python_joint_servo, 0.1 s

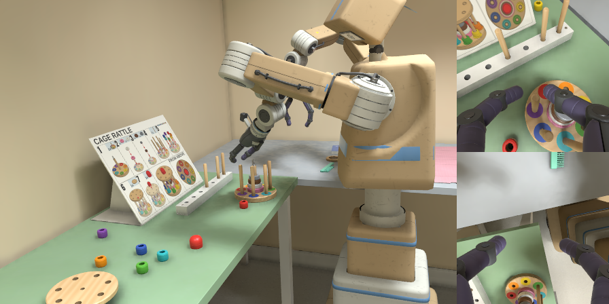R joints 150 44 -133 123 -71 33 -6, 327 -331 201, 0 0 -100, -97 26 0, 60, tips 0 -38 146, 0 38 146. L joints 114 5 -110 115 -54 -32 -103, 446 -10 144, 61 -37 -71, -50 -87 2, 22, tips 0 20 146, 0 -19 146. Torso joints 445. Base. Camera -51 1206 495, 39 -89 -24, -92 -39 -7
right.servo_j([2.616, 0.767, -2.329, 2.141, -1.235, 0.572, -0.105])
right.gripper.move(0.060)
right.move_thumb(0.000, -0.038, 0.146)
right.move_index(0.000, 0.038, 0.146)
left.servo_j([1.982, 0.086, -1.926, 1.998, -0.944, -0.558, -1.798])
left.gripper.move(0.022)
left.move_thumb(0.000, 0.020, 0.146)
left.move_index(0.000, -0.019, 0.146)
torso.move(0.445)
base.move(0.000, 0.000, 0.000)

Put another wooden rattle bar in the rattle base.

right.servo_j([2.612, 0.766, -2.330, 2.139, -1.233, 0.570, -0.105])
right.move_thumb(0.000, -0.039, 0.146)
left.servo_j([2.015, 0.112, -1.921, 1.824, -0.867, -0.408, -1.965])
left.gripper.move(0.025)
left.move_thumb(0.000, 0.022, 0.146)
left.move_index(0.000, -0.021, 0.146)
